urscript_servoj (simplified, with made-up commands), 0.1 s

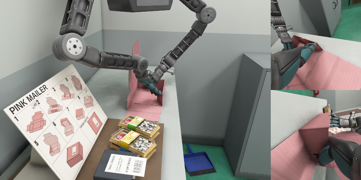R joints -52 39 -22 99 -65 31 -13, 65 -177 822, 62 32 -72, -47 88 -1, 0, tips 4 43 122, 21 53 125, 6 55 125, -12 56 121. L joints -12 38 -96 112 -22 -53 14, -96 39 851, -1 24 -97, -4 97 24, 29, tips 56 -104 74, 26 -141 99, 4 -154 101, -17 -144 97. Torso joints 577. Base. Camera -717 851 1358, 60 -69 -40, -75 -66 1
right: servoj([-0.9152, 0.6734, -0.3756, 1.7325, -1.1416, 0.5399, -0.2324])
right: rq_move(255)
right: set_thumb([0.004, 0.043, 0.122])
right: set_index([0.021, 0.053, 0.125])
right: set_middle([0.006, 0.055, 0.125])
right: set_ring([-0.012, 0.056, 0.121])
left: servoj([-0.2146, 0.6651, -1.6783, 1.9491, -0.3878, -0.9206, 0.2430])
left: rq_move(179)
left: set_thumb([0.056, -0.104, 0.074])
left: set_index([0.026, -0.141, 0.099])
left: set_middle([0.004, -0.154, 0.101])
left: set_ring([-0.017, -0.144, 0.097])
set_torso([0.577])
set_base([0.000, 0.000, 0.0000])

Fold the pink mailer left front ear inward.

right: servoj([-0.8955, 0.6530, -0.3798, 1.6952, -1.1465, 0.5421, -0.2508])
right: set_thumb([0.019, 0.079, 0.102])
right: set_index([0.019, 0.030, 0.114])
right: set_middle([0.005, 0.043, 0.119])
right: set_ring([-0.012, 0.050, 0.119])
left: servoj([-0.2769, 0.8236, -1.6421, 2.0170, -0.4993, -0.8631, 0.3911])
left: set_index([0.027, -0.142, 0.098])
left: set_middle([0.004, -0.154, 0.102])
left: set_ring([-0.017, -0.144, 0.098])
set_torso([0.576])
set_base([0.000, 0.000, -0.0003])
